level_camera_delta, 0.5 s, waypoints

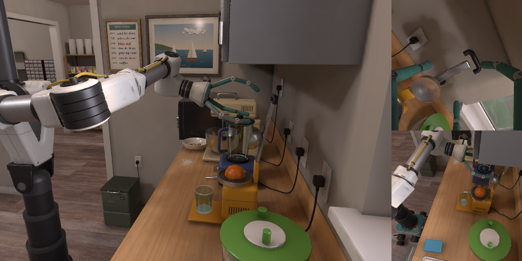R 178 160 832, 95 26 -16, -1 -50 -87, 112, tips 0 -63 199, 54 31 199, -54 31 199. Camera 571, 0 27 96, 100 0 0

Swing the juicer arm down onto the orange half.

R504497500501500499491t500502500i499500500m516491500
